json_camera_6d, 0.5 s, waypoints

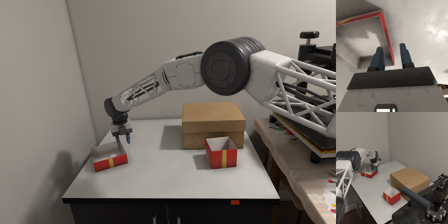R -220 145 1113, 7 93 37, 92 -20 34, 37. Camera 611, -7 -92 -37
{"arm": {"position": [-0.220, 0.145, 1.113], "rotation": [-0.386, -0.318, 0.866, 0.920, -0.202, 0.336], "gripper": 0.037}}

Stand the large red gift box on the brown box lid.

{"arm": {"position": [-0.218, 0.190, 1.128], "rotation": [-0.386, -0.322, 0.864, 0.920, -0.208, 0.333], "gripper": 0.037}}
